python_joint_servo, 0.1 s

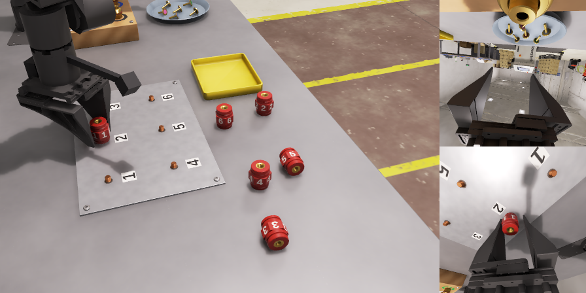R joints 39 -8 135 53 90 -111, 264 -187 22, 0 -1 -100, -49 -87 1, 40. L joints -1 -39 155 1 86 -6, 358 296 106, 89 -6 -46, 10 99 7, 75. Camera 395 -759 435, 8 78 -63, 99 -12 -2
right.servo_j([0.684, -0.141, 2.359, 0.928, 1.576, -1.946])
right.gripper.move(0.040)
left.servo_j([-0.010, -0.674, 2.699, 0.024, 1.499, -0.112])
left.gripper.move(0.075)

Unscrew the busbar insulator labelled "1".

right.servo_j([0.698, -0.086, 2.314, 0.925, 1.575, -1.641])
